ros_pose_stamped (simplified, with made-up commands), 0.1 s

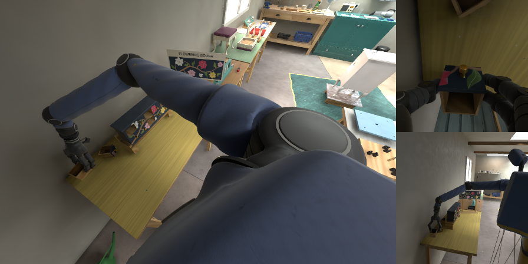R 828 220 100, -16 36 -92, -90 -44 -1, 65, tips 0 -44 176, 15 43 178, -15 43 178. Base. Camera 113 -54 864, 43 -42 -80, -70 -71 0
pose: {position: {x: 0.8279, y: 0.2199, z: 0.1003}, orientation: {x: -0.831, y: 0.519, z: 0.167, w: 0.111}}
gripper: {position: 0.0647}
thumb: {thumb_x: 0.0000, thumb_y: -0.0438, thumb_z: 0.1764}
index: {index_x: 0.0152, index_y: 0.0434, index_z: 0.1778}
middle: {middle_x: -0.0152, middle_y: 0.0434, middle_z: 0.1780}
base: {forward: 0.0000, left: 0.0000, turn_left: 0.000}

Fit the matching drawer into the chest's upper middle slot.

pose: {position: {x: 0.8189, y: 0.2130, z: 0.1209}, orientation: {x: -0.824, y: 0.529, z: 0.167, w: 0.114}}
gripper: {position: 0.0501}
thumb: {thumb_x: 0.0000, thumb_y: -0.0297, thumb_z: 0.1735}
index: {index_x: 0.0152, index_y: 0.0315, index_z: 0.1759}
middle: {middle_x: -0.0152, middle_y: 0.0325, middle_z: 0.1761}
